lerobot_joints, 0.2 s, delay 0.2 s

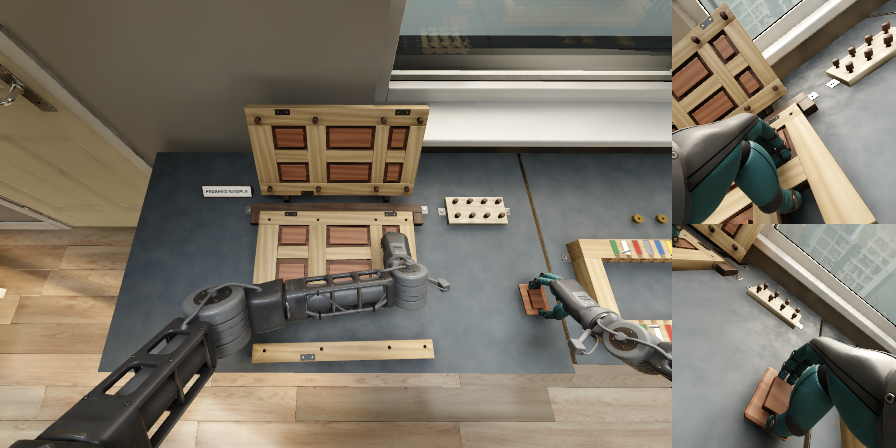R joints 4 99 -69 108 -56 -16 146, 303 -523 31, 2 0 -100, 100 4 2, 50, tips 15 14 125, 24 79 126, 6 79 126, -10 40 66. L joints 39 -3 -86 79 -1 -83 87, 419 -156 30, 3 0 -100, -100 -1 -3, 41, tips 15 -15 124, 23 -72 125, 6 -69 123, -10 -41 59. Torso joints 428. Base. Head 0 69. Camera 216 0 786, 36 0 -93, 0 -100 0
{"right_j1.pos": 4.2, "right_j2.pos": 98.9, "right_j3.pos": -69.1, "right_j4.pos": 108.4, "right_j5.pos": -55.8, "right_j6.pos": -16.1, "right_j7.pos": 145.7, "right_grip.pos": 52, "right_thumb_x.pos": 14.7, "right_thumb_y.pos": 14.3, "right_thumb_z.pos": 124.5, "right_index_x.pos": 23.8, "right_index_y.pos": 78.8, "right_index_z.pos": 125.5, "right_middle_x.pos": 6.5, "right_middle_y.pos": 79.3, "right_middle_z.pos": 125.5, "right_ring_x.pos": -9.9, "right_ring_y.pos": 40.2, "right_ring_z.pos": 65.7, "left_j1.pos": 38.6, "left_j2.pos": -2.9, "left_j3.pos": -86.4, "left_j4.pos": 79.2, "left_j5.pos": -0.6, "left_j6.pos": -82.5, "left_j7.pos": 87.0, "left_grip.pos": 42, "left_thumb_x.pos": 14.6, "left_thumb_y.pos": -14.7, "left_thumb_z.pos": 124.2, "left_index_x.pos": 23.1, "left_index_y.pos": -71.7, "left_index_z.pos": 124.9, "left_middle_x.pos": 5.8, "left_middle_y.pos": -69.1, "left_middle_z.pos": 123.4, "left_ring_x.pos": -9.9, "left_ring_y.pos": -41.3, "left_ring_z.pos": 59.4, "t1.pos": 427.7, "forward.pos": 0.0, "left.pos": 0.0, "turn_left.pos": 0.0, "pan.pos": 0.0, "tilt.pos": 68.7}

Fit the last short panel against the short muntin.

{"right_j1.pos": 4.3, "right_j2.pos": 98.6, "right_j3.pos": -69.0, "right_j4.pos": 108.2, "right_j5.pos": -55.9, "right_j6.pos": -16.1, "right_j7.pos": 145.7, "right_grip.pos": 30, "right_thumb_x.pos": 16.0, "right_thumb_y.pos": 30.5, "right_thumb_z.pos": 122.1, "right_index_x.pos": 22.9, "right_index_y.pos": 68.6, "right_index_z.pos": 124.1, "right_middle_x.pos": 6.5, "right_middle_y.pos": 70.5, "right_middle_z.pos": 123.4, "right_ring_x.pos": -9.9, "right_ring_y.pos": 40.3, "right_ring_z.pos": 61.5, "left_j1.pos": 39.0, "left_j2.pos": -2.4, "left_j3.pos": -85.8, "left_j4.pos": 80.7, "left_j5.pos": -0.1, "left_j6.pos": -83.8, "left_j7.pos": 86.3, "left_grip.pos": 51, "left_thumb_x.pos": 14.6, "left_thumb_y.pos": -18.0, "left_thumb_z.pos": 124.2, "left_index_x.pos": 24.1, "left_index_y.pos": -81.7, "left_index_z.pos": 124.9, "left_middle_x.pos": 6.9, "left_middle_y.pos": -83.6, "left_middle_z.pos": 125.5, "left_ring_x.pos": -9.9, "left_ring_y.pos": -40.4, "left_ring_z.pos": 65.7, "t1.pos": 427.4, "forward.pos": 0.0, "left.pos": 0.0, "turn_left.pos": 0.0, "pan.pos": 0.0, "tilt.pos": 68.7}
